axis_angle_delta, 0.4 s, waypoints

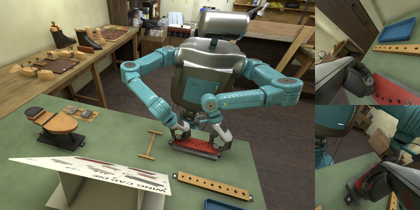R 509 -82 915, -1 -1 -100, -26 97 0, 21, tips 15 29 124, 24 65 125, 7 65 126. L 509 97 915, 0 0 -100, -42 -91 0, 21, tips 14 -28 124, 24 -64 125, 6 -64 125. Base. Camera 939 -107 1478, -73 -15 -66, -25 97 6

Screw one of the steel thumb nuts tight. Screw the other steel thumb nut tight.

right position: 0.0 0.1 0.0; rotation: 0.02 -0.01 1.00 22.8; gripper: 0.4; thumb: 0.0 0.9 -0.3; index: -0.1 -0.4 -0.1; middle: -0.1 -0.6 -0.2
left position: 0.1 0.0 0.1; rotation: 0.01 -0.01 1.00 22.5; gripper: 0.5; thumb: 0.2 -0.9 -0.2; index: 0.0 0.3 -0.1; middle: 0.0 0.3 -0.1
base: 0.0 -0.1 0.0
